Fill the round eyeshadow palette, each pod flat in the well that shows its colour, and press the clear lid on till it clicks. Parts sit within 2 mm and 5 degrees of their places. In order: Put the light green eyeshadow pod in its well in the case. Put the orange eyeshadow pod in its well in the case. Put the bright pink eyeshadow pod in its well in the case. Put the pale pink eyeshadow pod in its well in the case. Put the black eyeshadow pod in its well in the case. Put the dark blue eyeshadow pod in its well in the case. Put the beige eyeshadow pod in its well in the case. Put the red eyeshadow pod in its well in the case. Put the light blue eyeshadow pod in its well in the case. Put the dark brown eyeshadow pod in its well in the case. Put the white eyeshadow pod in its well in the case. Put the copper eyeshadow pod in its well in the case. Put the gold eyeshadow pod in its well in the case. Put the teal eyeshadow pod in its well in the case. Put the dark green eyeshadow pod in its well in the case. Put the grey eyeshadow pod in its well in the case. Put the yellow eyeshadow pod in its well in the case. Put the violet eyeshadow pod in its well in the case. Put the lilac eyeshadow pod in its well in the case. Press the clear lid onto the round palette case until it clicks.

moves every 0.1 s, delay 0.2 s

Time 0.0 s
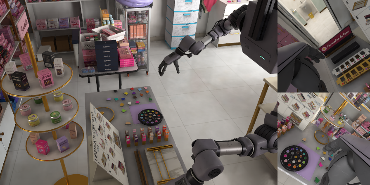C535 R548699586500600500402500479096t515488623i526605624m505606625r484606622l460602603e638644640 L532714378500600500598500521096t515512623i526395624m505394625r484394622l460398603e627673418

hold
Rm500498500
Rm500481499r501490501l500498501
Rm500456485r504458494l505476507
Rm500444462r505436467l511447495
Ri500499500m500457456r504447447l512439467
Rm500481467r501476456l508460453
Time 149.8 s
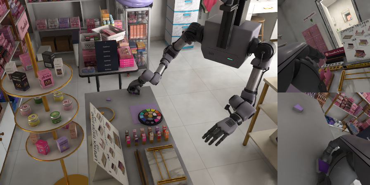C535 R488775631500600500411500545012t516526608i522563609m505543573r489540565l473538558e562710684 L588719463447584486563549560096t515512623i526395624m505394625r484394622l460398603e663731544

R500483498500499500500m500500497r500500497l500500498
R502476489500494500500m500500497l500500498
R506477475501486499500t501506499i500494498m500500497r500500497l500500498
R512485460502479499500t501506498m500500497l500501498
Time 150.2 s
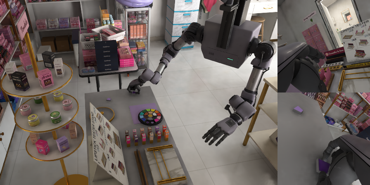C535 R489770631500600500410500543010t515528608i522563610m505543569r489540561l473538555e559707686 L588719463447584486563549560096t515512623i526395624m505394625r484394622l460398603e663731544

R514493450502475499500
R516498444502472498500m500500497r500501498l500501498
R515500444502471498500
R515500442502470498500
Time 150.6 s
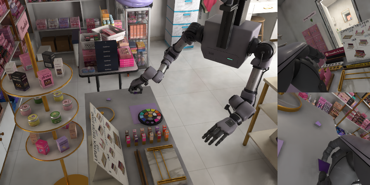C535 R494764613501600503401501513010t515528608i522563610m505543566r489540559l473539553e567720673 L588719463447584486563549560096t515512623i526395624m505394625r484394622l460398603e663731544

R515500443502470498500m500501498r500501499l500501499
R515500443501470497500
R515500444501471497500
R515500444501471497500i500493497r500501499
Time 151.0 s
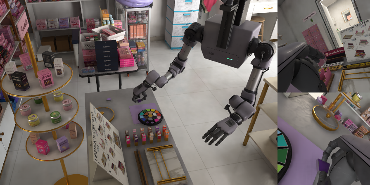C535 R501764588502600507405504469010t515528608i522563610m505544563r488542557l472540552e576731651 L588719462447584486563550560096t515512623i526395624m505394625r484394622l460398603e663731544

R516500443502471496500
R515500445501471496500
R514501448501473496500
R511504458501478497500
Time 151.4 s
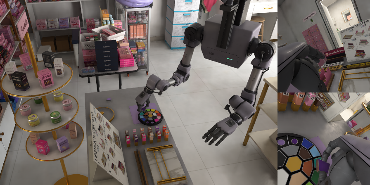C535 R507764564504599511427510433011t515528608i522563610m505544563r488543556l472540551e579734627 L588719463447584486563550560096t515512623i526395624m505394625r484394622l460398603e663731544

R508507472500485498500
R505507486500492498500
R502505495500497499500
R500502498
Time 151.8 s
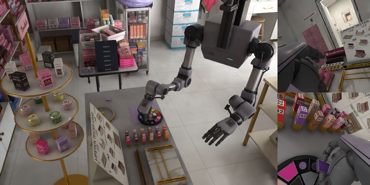C535 R512767548504599513450514415011t515528608i522563610m505544563r488543556l472540551e578732616 L588719462447584486563550560096t515512623i526395624m505394625r484394622l460398603e663731544

hold
hold
hold
hold
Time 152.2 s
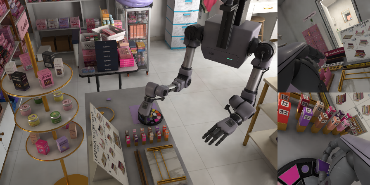C535 R512767548505599513451514414011t515528608i522563610m505544563r488543556l472540551e578732615 L588719463447584487563549560096t515512623i526395624m505394625r484394622l460398603e663731544

R499506500500501501500
R499511500501503502500t501504499i499495498
R500509500t501501499i500498499
R500504500t500499500i500501500
hold
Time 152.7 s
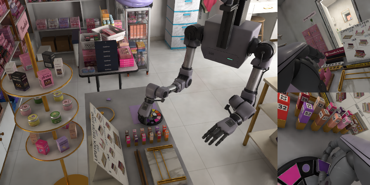C535 R512771548503599514448514415011t515527608i522563610m505544563r488543556l472540551e580732615 L588719463447584486563549560096t515512623i526395624m505394625r484394622l460398603e663731544

Rt500499500i500501500
Rt500499500i500501500
Rt500497500i500503500
Rt500497500
Rt500498500i500503500m500499502r500499502l500499502
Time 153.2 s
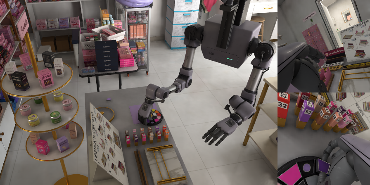C535 R512771548503599514448514416014t515526608i522565610m505544563r488543556l472540551e580732615 L588719463447584486563549560096t515512623i526395624m505394625r484394622l460398603e663731544

Rt500501500m500499506r500499505l500499504
R500498500t501500500i500502499m500498507r500499505l501498505
R496489504m500499507r500499505l500499505
R490482509499500500500m500500506r500499505l500499504
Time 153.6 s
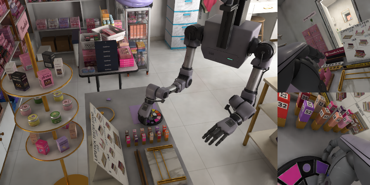C535 R512771548503599514448514416017t515524608i523568610m505543566r488542559l473539554e580732615 L588719463447584486563549560096t515512623i526395624m505394625r484394622l460398603e663731544

R477484521498499500500m500501504r500499505
R465491533498499500500l500500502
R456497542498499500500l500500501
R454499544497499500500m500500501
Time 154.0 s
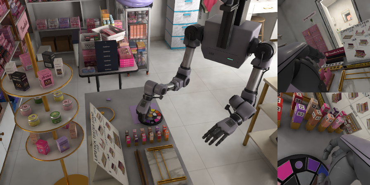C535 R503765556503599512449512415018t516524608i523569609m505543574r489540565l473538559e569732626 L588719462447584487563549560096t515512623i526395624m505394625r484394622l460398603e663731544

R454500543497499501500
R454500543497499501500
R454500544497499500500
R454500543497499500500
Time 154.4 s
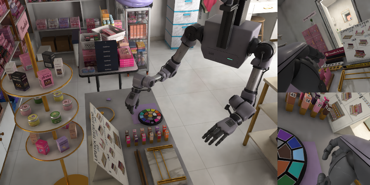C535 R485765572502600509450509414018t516524608i523569609m505543574r489540566l473538559e548722650 L588719463447584487563549560096t515512623i526395624m505394625r484394622l460398603e663731544

R454500543497499501500
R454499543
R453499544498499501500
R453500544497499501500
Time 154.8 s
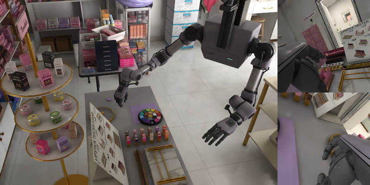C535 R465765590502600505452505413018t516523608i523569609m505543574r489540566l473538559e535707663 L588719463447584487563550560096t515512623i526395624m505394625r484394622l460398603e663731544

R455502542497499501500
R460504537498499501500
R473508525
R484511515499500501500
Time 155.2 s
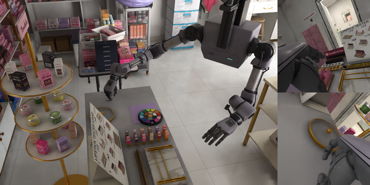C535 R445765608501600501453502412018t516523608i523569609m505543574r489540566l473538559e526698662 L588719463447584487563550560096t515512623i526395624m505394625r484394622l460398603e663731544

R493510507
R498506503
hold
hold
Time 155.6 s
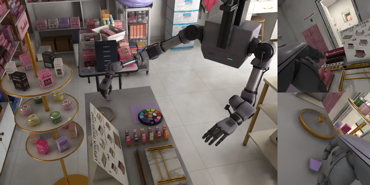C535 R439769614500600500453500411018t516523608i523569609m505543574r489540566l473538559e523698656 L588719463447584486563549560096t515512623i526395624m505394625r484394622l460398603e663731544

R500500500
hold
R500501499
R503506494
R506510489
